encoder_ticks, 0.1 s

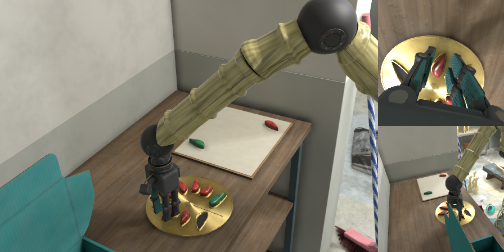R joints 140 -11 -6 94 15 -47 129, 797 -178 44, -1 -1 -100, 69 -73 0, 31. Torso joints 484. Camera 640 731 896, 7 -84 -54, -100 -5 -6
3638,1925,1984,3123,2222,1511,3512,31,484

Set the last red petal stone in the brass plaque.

3655,1926,1979,3126,2222,1495,3513,31,484
